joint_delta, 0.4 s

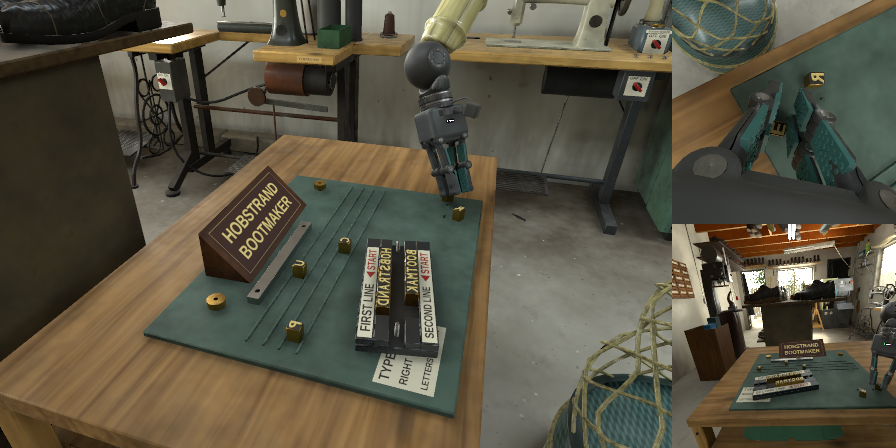R joints 123 35 35 118 -36 -44 83, 566 -101 51, -34 37 -86, 74 67 0, 17. Torso joints 499. Base. Camera 585 729 432, 22 -84 -50, -97 -25 0

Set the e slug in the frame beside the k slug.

R519500511504506486519494 B500500500
